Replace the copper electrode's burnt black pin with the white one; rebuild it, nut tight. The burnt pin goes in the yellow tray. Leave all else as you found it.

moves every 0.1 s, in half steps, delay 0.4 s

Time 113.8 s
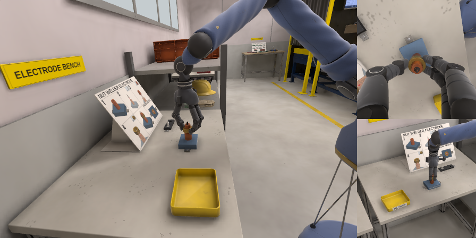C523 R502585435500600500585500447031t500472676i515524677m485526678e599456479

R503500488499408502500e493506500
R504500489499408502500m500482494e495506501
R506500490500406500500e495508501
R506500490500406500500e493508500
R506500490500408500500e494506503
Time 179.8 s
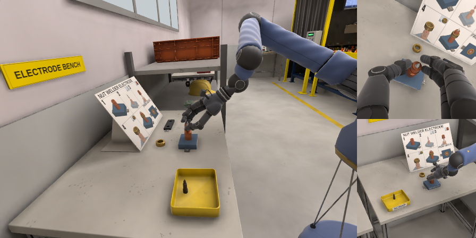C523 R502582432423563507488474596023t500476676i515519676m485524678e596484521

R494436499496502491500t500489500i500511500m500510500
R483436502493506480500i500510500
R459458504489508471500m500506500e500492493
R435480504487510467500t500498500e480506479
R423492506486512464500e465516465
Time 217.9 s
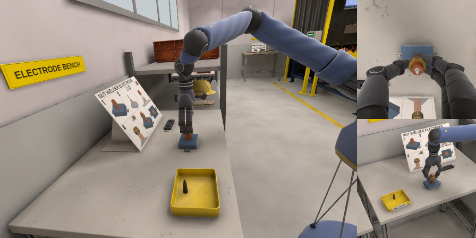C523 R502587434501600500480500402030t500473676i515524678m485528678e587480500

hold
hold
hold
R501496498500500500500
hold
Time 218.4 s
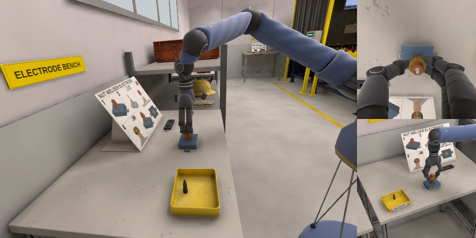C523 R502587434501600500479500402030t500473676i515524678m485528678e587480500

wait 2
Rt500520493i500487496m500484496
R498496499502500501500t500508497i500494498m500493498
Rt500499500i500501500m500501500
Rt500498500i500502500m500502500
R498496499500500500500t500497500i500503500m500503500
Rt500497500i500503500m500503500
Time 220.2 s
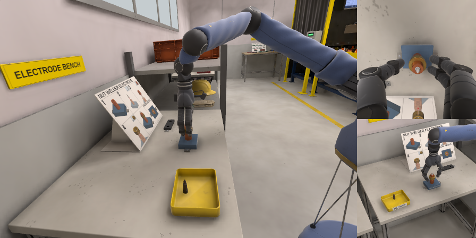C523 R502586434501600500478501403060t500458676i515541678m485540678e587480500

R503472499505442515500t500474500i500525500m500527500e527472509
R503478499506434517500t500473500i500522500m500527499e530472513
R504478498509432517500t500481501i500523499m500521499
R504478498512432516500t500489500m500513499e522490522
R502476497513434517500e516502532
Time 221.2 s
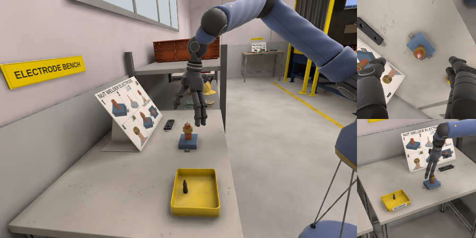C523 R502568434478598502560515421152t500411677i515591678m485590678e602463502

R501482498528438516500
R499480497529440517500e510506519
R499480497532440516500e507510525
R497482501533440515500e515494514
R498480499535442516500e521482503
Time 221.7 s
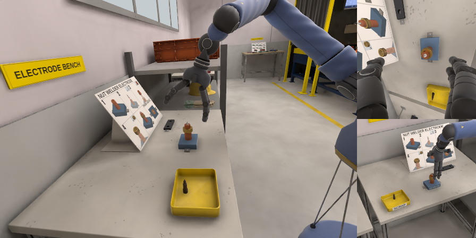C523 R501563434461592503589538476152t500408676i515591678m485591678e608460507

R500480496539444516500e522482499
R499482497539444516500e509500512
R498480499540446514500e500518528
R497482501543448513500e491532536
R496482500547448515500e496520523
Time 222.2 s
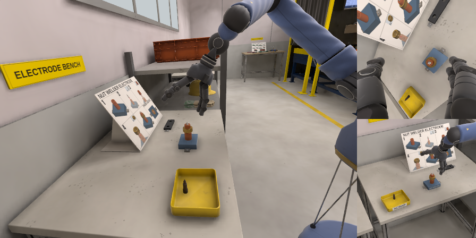C523 R500559434446584504578548541152t500408676i515591678m485591678e613457510

R497482498547450515500
R500480496549452515500
R500480496549454515500e497514517
R498482499549458515500e494520522
R496488502546462513500e502506508
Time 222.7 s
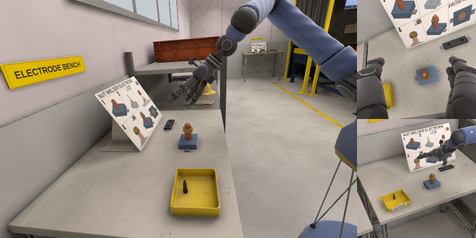C523 R498554435432574505537528588152t500408676i515591678m485591678e614459515

R499488497534472508500
R502488497522484506500
hold
R501498498502498501500
hold
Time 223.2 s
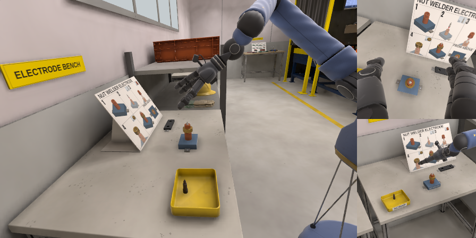C523 R497550435422562505496487599152t500408676i515591678m485591678e616459516

hold
hold
hold
R503496495
hold
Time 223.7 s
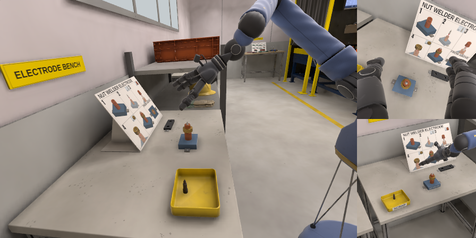C523 R497549435420560505492480598152t500408676i515591678m485591678e617458516

R502498497
hold
hold
hold
hold
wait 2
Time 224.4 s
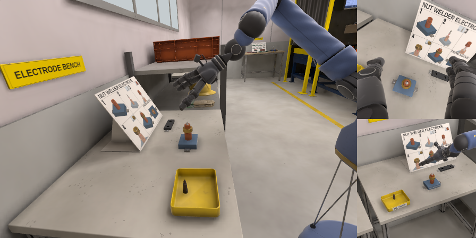C523 R497549434420560505492480598152t500408676i515591678m485591678e617458516

hold
hold
hold
hold
hold
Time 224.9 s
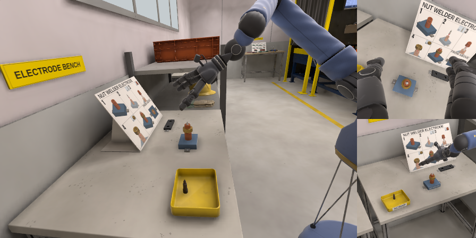C523 R497549434420560505492481598152t500408676i515591678m485591678e617458516

done
